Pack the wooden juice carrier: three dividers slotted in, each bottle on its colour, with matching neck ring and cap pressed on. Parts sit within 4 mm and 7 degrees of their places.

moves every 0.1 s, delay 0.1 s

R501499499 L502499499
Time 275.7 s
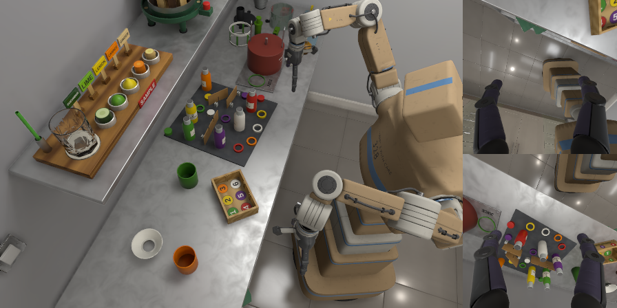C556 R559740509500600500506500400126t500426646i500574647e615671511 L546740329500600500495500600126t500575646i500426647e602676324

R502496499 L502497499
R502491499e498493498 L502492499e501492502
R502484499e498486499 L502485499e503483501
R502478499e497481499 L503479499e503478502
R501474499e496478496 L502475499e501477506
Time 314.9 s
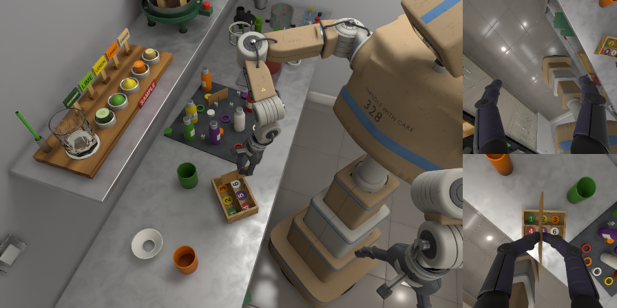C556 R505749400467594491464496593000t500495645i500508645e514663452 L575674287500600500444500583126t500575646i500426647e625610314

hold
R502498501
hold
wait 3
R501503501
R501508501e501503497
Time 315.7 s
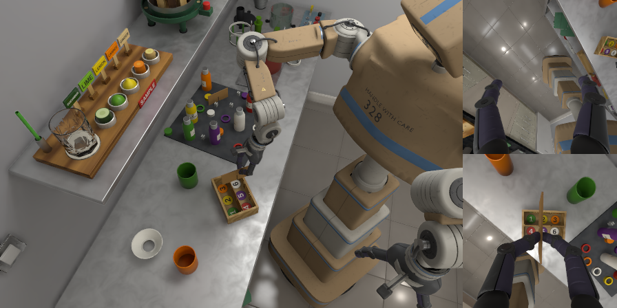C556 R505749400467594491464496593000t500495645i500508645e514663452 L575674287500600500444500583126t500575646i500426647e625610314

R501512500e501502495
R501513499e501504495
R502513500e501508497
R502513500e501508497
R502514501e502509496
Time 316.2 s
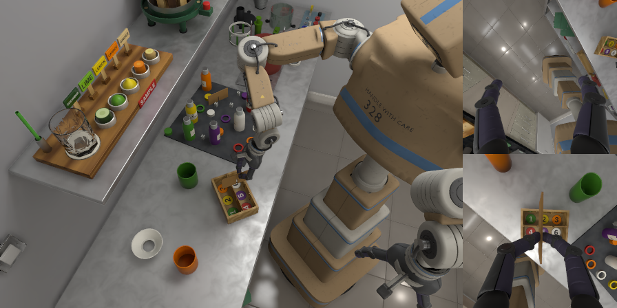C556 R505758400467594492464496593000t500495645i500508645e515666450 L575674287500600500444500583126t500575646i500426647e625610314

R501513500500500500500e502510496
R501514500
R501513501501500500500
R501513501
R502514500e502514500
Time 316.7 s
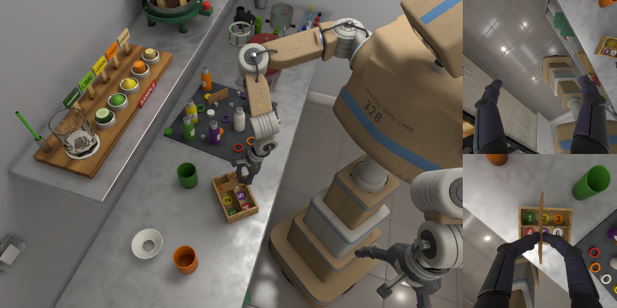C556 R505766399467594493464495593000t500495645i500508645e516671448 L575674287500600500444500583126t500575646i500426647e625610315

R501513500
R501514501
R501514500500500500500
R501513500
R502513500
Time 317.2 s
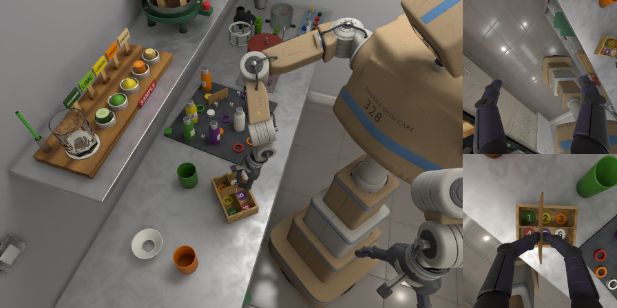C556 R505774399468594493464495593000t500495645i500508645e517677447 L575674287500600500444500583126t500575646i500426647e625610314

R501513500500501500500
R501513500
R501512500
R502509501
R501505501500500500500
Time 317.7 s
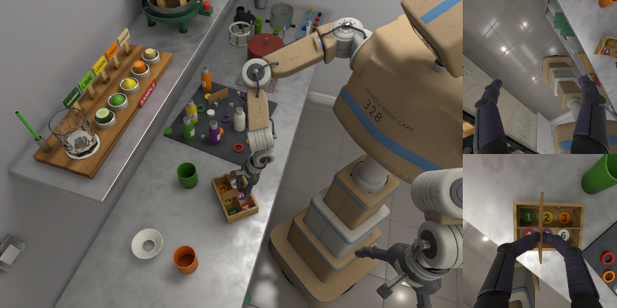C556 R505782399468594494465494594000t500495645i500508645e519682446 L575674287500600500444500583126t500575646i500426647e625610314

hold
hold
R502498500
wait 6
R501501501
R502504501
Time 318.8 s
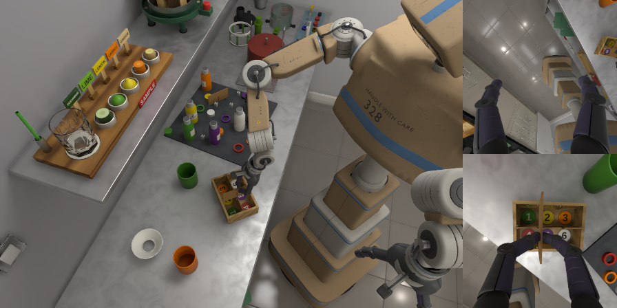C556 R505782399468594494465494594000t500495645i500508645e519682446 L575674287500600500444500583126t500575646i500426647e625610314

R502506501
R502506501
R502505501
R501505501
R501505501
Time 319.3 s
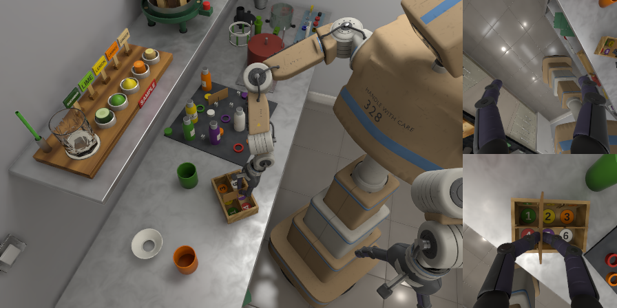C556 R505786399468594494465494594000t500495645i500508645e520685445 L576674287500600500444500583126t500575646i500426647e625610314

R500504501
R500503500
R500503500
R500503501t500519489i500467478
R501503501
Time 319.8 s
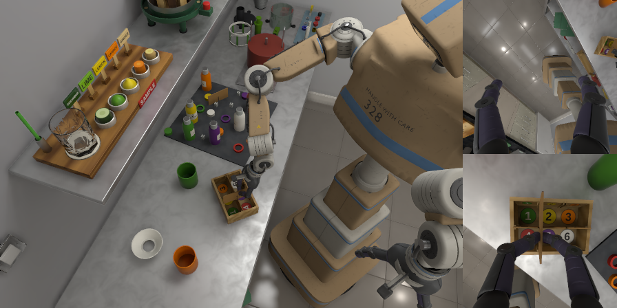C556 R505789399468594494465494594000t500495645i500508645e521686445 L576674287500600500444500583126t500575646i500426647e625610314

hold
hold
hold
R499496500
R499493500
R500492500
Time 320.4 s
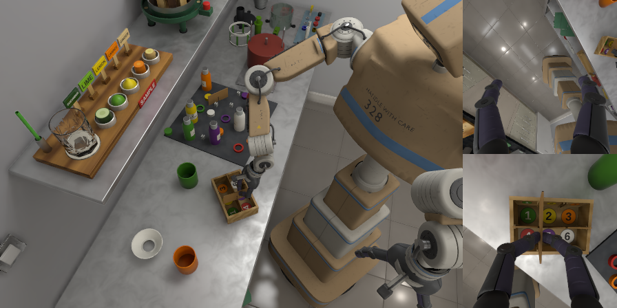C556 R505788399468594494465494594000t500495645i500508645e521686445 L576674287500600500444500583126t500575646i500426647e625610314

R501494501
hold
R502497501
hold
hold
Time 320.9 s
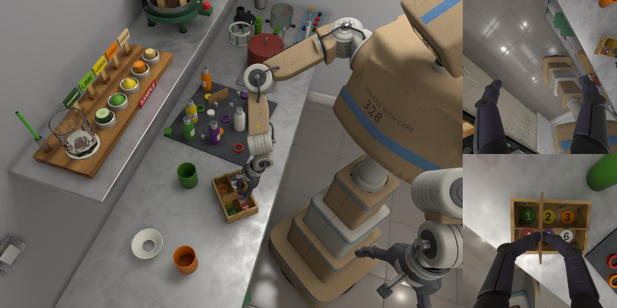C556 R505787399468594494465494594000t500495645i500508645e520685445 L575674287500600500444500583126t500575646i500426647e625610314

R502497501499500501500
R502496501498499502500
hold
hold
hold
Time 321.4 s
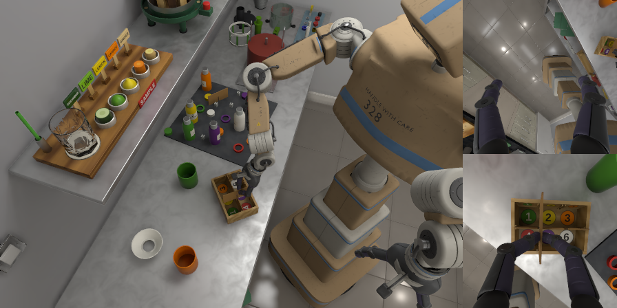C556 R505786399466594492465495593000t500495645i500508645e520685446 L575674287500600500444500583126t500575646i500426647e625610314

hold
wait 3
R502499500
R502500500
R502502500
R501503500
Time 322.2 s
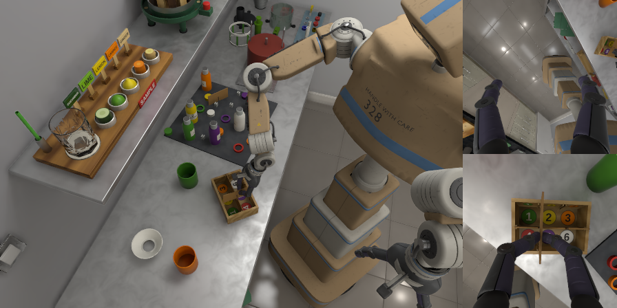C556 R505787399466594492465495593000t500495645i500508645e520685446 L576674287500600500444500583126t500575646i500426647e625610314

R500503501
R499503502
R500504502
R501504501
hold
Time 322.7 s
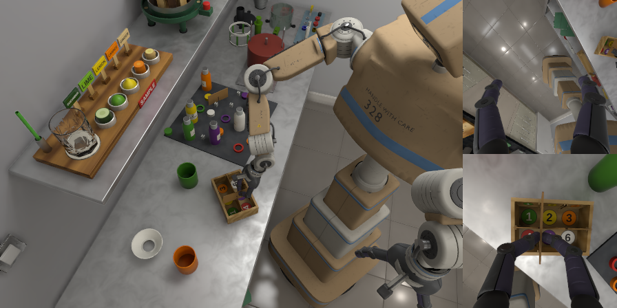C556 R506789399466594492465495593000t500495645i500508645e521686446 L576674287500600500444500583126t500575646i500426647e625610314

hold
hold
R499495501
R499490501
R500490501
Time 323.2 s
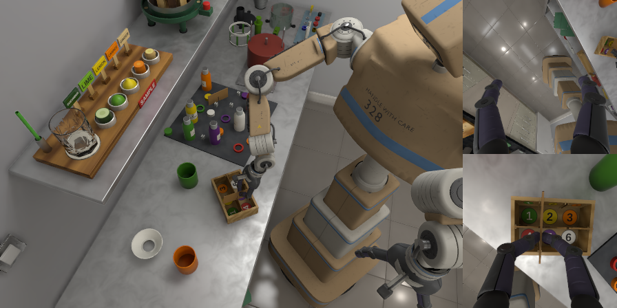C556 R505789399466594492465495593000t500495645i500508645e521686446 L576674287500600500444500583126t500575646i500426647e625610314

R501493501
R502495501500500501500
hold
hold
hold
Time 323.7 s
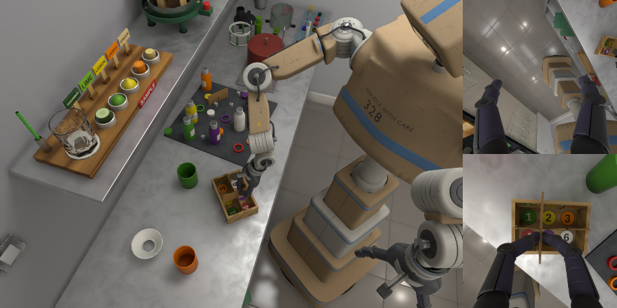C556 R505786399466594492465495593000t500495645i500508645e520685446 L575674287500600500444500583126t500575646i500426647e625610314

R501498501499499499500
R501498501498499498500
R501498501498499498500
hold
hold
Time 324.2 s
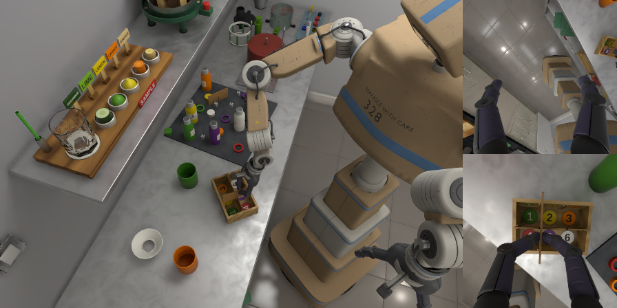C556 R505786399468594489463498593000t500495645i500508645e519684448 L575674287500600500444500583126t500575646i500426647e625610314

hold
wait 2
R502499501
hold
hold
R501499500
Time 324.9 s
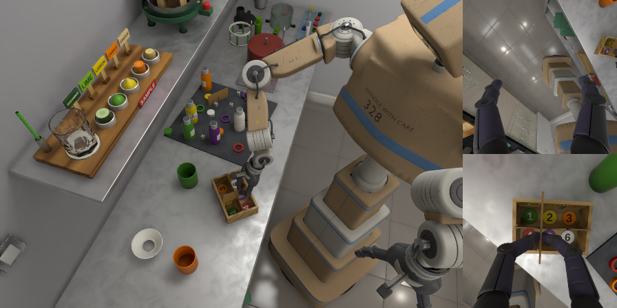C556 R505786399468594489463498593000t500495645i500508645e519684449 L575674287500600500444500583126t500575646i500426647e625610314

hold
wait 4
R501499501499500499500
hold
R501499501499500498500
R501499501498500498500
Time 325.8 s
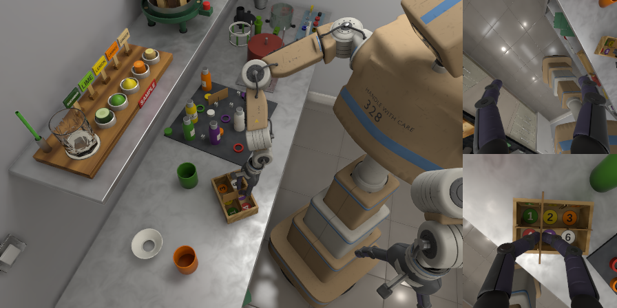C556 R505786399470595488463500593000t500495645i500508645e519684449 L575674287500600500444500583126t500575646i500426647e625610314

hold
hold
R501499500
hold
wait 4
R502501501
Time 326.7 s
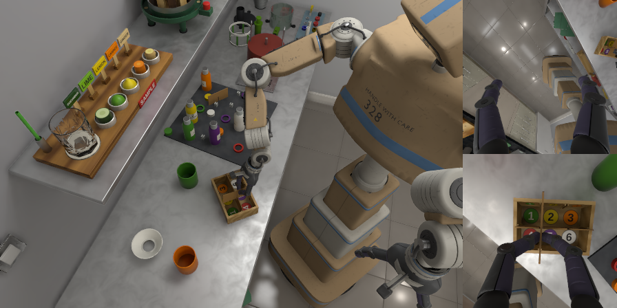C556 R505786399471595487463501593000t500495645i500508645e519684450 L575674287500600500444500583126t500575646i500426647e625610314

R502503501
R501504501
R501503501
R501501502
R501500502
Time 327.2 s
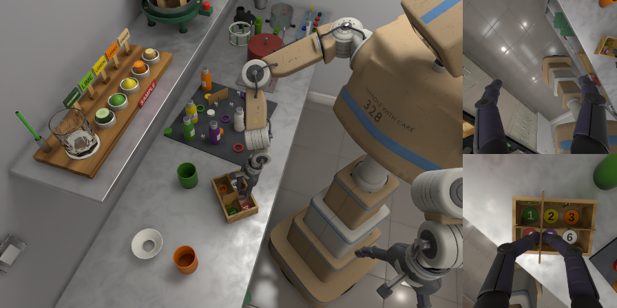C556 R505788399471595487463502593000t500495645i500508645e519685450 L575674287500600500444500583126t500575646i500426647e625610314

R501501501
R501502500
hold
R501500501
hold
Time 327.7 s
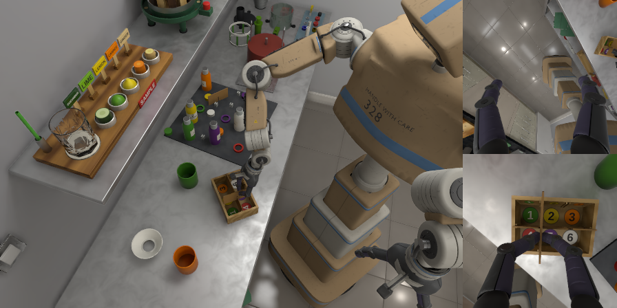C556 R505789399471595487463501593000t500495645i500508645e519686450 L576674287500600500444500583126t500575646i500426647e625610314

hold
R501503500503500501500
R502507499505500502500
R502509500
R501510501501500501500
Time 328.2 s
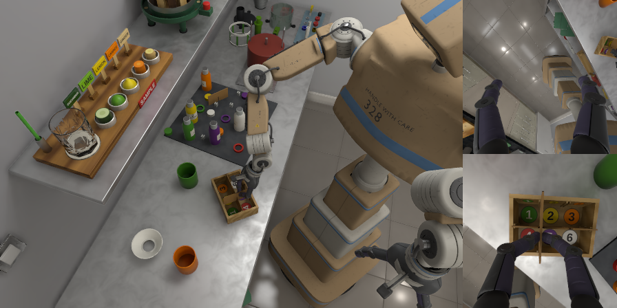C556 R506791399469595491463497593000t500495645i500508645e521687447 L576674287500600500444500583126t500575646i500426647e625610314

R500506501
hold
hold
hold
R501501500500500498500
